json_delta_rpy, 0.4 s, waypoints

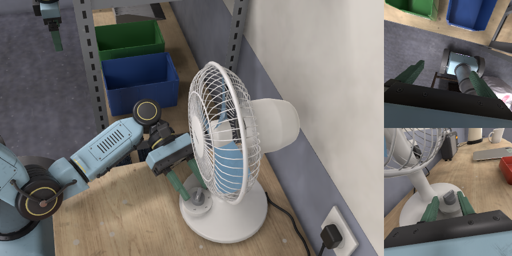R 519 -349 59, 34 -88 -32, -93 -36 2, 45. L 264 239 104, 0 0 -100, 0 -100 0, 110. Camera 332 -817 837, 22 62 -75, 96 -28 6

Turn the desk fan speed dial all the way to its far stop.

{"right": {"position": {"x": -24.7, "y": 51.8, "z": 43.1}, "rotation": {"roll": -0.2, "pitch": 0.0, "yaw": 6.7}}, "left": {"position": {"x": -0.2, "y": 0.1, "z": -0.1}}}
